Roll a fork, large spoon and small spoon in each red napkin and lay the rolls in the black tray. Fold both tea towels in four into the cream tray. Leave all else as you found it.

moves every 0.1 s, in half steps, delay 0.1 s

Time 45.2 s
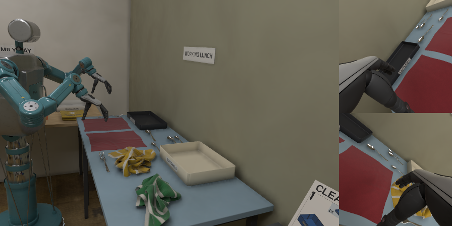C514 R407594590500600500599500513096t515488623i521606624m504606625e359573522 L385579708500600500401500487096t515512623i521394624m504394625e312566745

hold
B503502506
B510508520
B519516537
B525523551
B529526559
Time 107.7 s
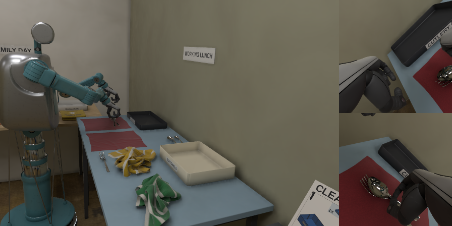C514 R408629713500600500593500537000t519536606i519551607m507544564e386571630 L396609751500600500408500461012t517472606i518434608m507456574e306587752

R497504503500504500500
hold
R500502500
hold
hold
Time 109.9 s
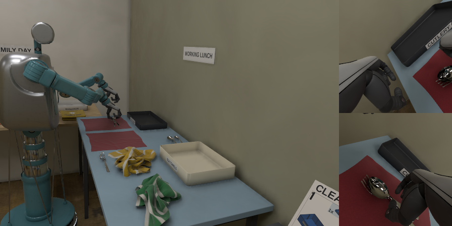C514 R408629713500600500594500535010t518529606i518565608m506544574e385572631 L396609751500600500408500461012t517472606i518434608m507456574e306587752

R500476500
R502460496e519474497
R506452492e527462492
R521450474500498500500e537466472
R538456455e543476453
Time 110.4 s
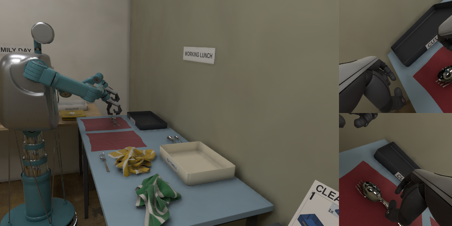C514 R408621712500600500593500536010t518529606i518565608m506544574e389567630 L396609752500600500408500461012t517472606i518434608m507456574e306587752

R549466444500496500500
R553476440
R556488438499498502500
R555494440499498502500
R549498449
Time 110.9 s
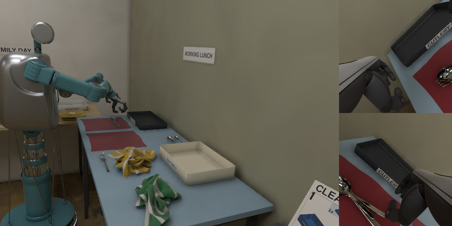C514 R422614697500600500593500538010t518529606i518565608m506544574e399563615 L396609751500600500408500461012t517472606i518434608m507456574e306587752

R542500457
R531500467
R522500477
R511500489
hold
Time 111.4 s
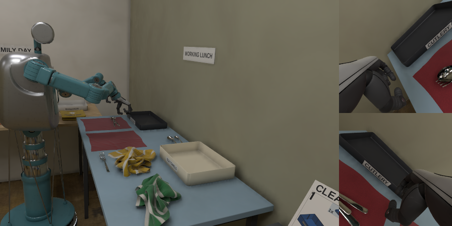C514 R431614687500600500592500538010t518529606i518565608m506544574e403563605 L396609751500600500408500461012t517472606i518434608m507456574e306587752

R500500500
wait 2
Rt500499501i500501502m500500501
Rt500493509i499509511m500500511
Rt501478517i500524517m498514535
Rt500469517i502533514m498537547
Rt498469508i504527505m498558537
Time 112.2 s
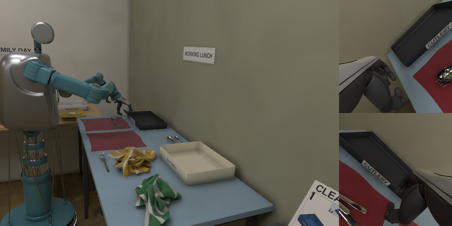C514 R431614687500600500592500538023t518521616i516576620m506544588e403563604 L396609751500600500408500461012t517472606i518434608m507456574e306587752

Rt497480500m500544517
Rt497489497i503506498m500526502
Rm500512499
hold
Rt500499500m500504500
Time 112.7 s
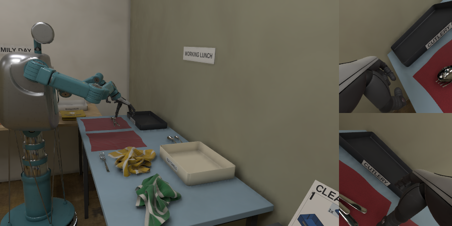C514 R431614687500600500592500538096t515489623i521600626m504602625e403563604 L396609751500600500408500461012t517472606i518434608m507456574e306587752

hold
hold
Lt500501501i500499502m500500501
Lt501506509i499491511m499499512
Lt502520517i500476517m498491532
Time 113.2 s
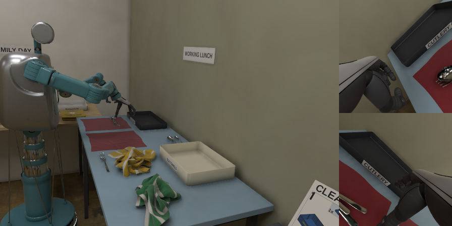C514 R431614687500600500592500538096t515488623i521601626m504606625e403563604 L396609751500600500408500461014t517473608i517432612m506457577e306587752

Lt501530517i502468514m498462547
Lt498531509i504474506m498441538
Lt497522500i504487500m500455519
Lt497511498i502493499m500473502
Li501496499m500488499
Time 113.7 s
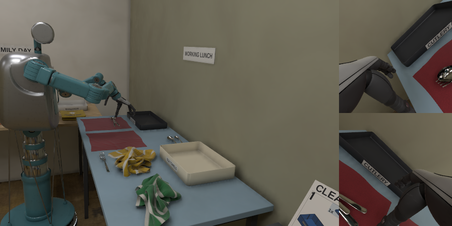C514 R431614687500600500592500538096t515488623i521601626m504606625e403563604 L396609751500600500408500461094t516509624i520398625m504404626e306587752

hold
hold
hold
Lm500499500
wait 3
R502502501t500506501i500502499m500497500 L503500499t500494501i500501500m500502500
R502504501t500512501i500496499m500492500 L506502496t500488501i500507501m500508500
R503506499t500515501i500492499m500487500 L507504492t500484501i500512501m500512500
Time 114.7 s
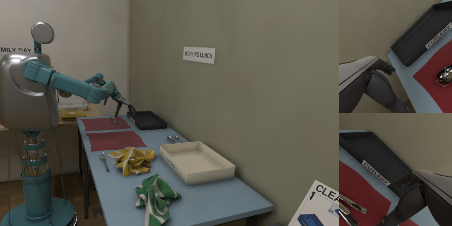C514 R431614687500600500592500538096t515489623i521601626m504606625e403563604 L396609751500600500408500461096t515511623i521395624m504394625e307587752

R505506498t500513500i500492499m500487500 L511504489t500487500i500514500m500512500
R507506499t500512500i500491499m500487500 L513504488t500488500i500512500m500512500
R507508499t500513500i500488500m500488500 L516506487t500487500i500512500m500512500
R505510498t500514500i500487500m500488500 L517510485t500485500i500513500m500512500
R505510498t500512500i500487500m500488500 L517510485t500487500i500512500m500512500
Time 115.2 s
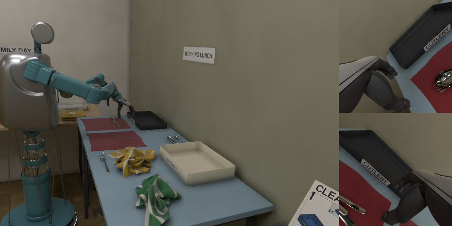C514 R432615687500600500592500538062t515510624i521587625m504586625e403564604 L399610749500600500408500461062t515490624i521414625m504412625e310587750

R507510499t500510500i500488500m500488500 L514510486t500490500i500512500m500512500
R506510500t500509500i500488500m500488500 L513512488t500492500i500512500m500512500
R504510500t500500499i500499500m500499500 L515514489t500498500i500505500m500510500
R503510499t500505499i500497500m500499500 L515514489t500497500i500505500m500505500
R503512499t500502500i500497500m500497500 L515516491t500499500i500501500m500500499
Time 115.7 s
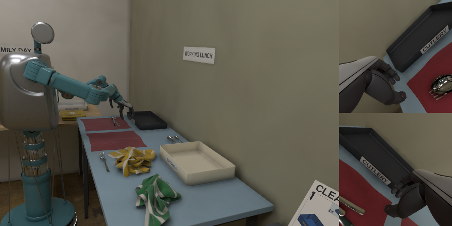C514 R434618687500600500592500538030t515525624i521569625m504570625e402565604 L403613745500600500408500461028t515475624i521432625m504430625e313589747

R502512501t500501500i500498500m500498500 L515516491t500495499i500505499m500500499
R502512501t500504499i500496499m500497499 L514518493t500499500i500501500m500501500
R502510501t500499500i500501500m500501500 L511520494t500496499i500502499m500502500
R503510499t500502500i500498500m500499500 L510520496t500501501i500499501m500500501
R502510501t500504500i500497500m500498500 L508520497t500501500m500501500
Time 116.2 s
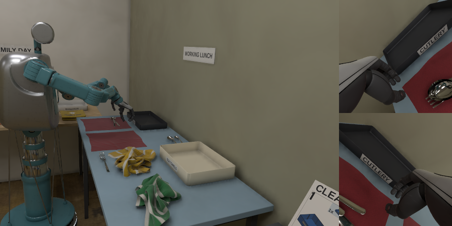C514 R434621687500600500592500538025t515528623i521567625m504568625e402566604 L407618743500600500408500461023t515472624i521435625m504433625e315590745

R502512501t500500501i500499500m500499500 L508522497
R500512500t500500501 L507522499m500501500
R501510498t500498501m500499501 L507520499
R500508500t500499500 L504516500
R500506500m500499500 L503512499
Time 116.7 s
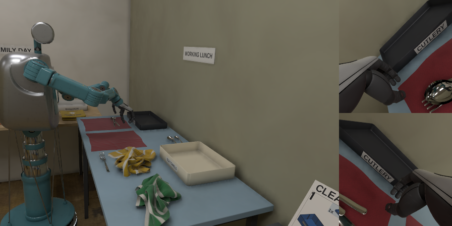C514 R434624687500600500592500538024t515528625i521566625m504567625e401567605 L409623743500600500408500461024t515473624i521434626m504433625e316591743

R500506500 L502510501
hold
hold
hold
R500502500 L500502500
R500506500 L500506500
